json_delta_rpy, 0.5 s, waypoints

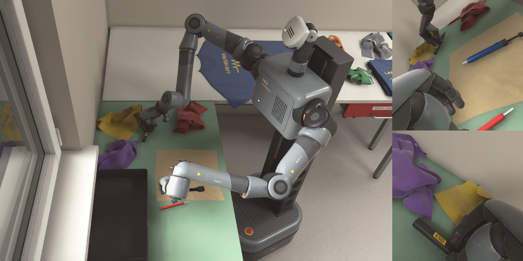R 541 -325 813, -1 1 -100, 78 -63 -1, 9, tips 17 32 124, 25 58 125, 6 58 124, -13 56 121. L 622 83 856, 1 0 -100, 18 98 0, 32, tips 17 -22 124, 26 -71 124, 6 -71 124, -15 -71 121. Base. Camera 1052 847 2133, -39 -58 -72, -87 48 8

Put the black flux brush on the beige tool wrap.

{"right": {"position": {"x": -19.8, "y": 39.0, "z": 32.9}, "rotation": {"roll": -0.1, "pitch": -0.1, "yaw": 17.0}, "grip": 0.00, "thumb": {"thumb_x": 1.1, "thumb_y": 13.9, "thumb_z": -4.0}, "index": {"index_x": -1.0, "index_y": -8.1, "index_z": -2.8}, "middle": {"middle_x": 0.0, "middle_y": -2.0, "middle_z": 0.0}, "ring": {"ring_x": 0.2, "ring_y": -2.5, "ring_z": -0.6}}, "left": {"position": {"x": -0.2, "y": 0.0, "z": 0.2}, "thumb": {"thumb_x": 0.1, "thumb_y": 0.2, "thumb_z": 0.0}, "index": {"index_x": 0.1, "index_y": 0.6, "index_z": 0.4}, "middle": {"middle_x": 0.0, "middle_y": -0.2, "middle_z": 0.3}, "ring": {"ring_x": -0.3, "ring_y": -0.5, "ring_z": 0.1}}}
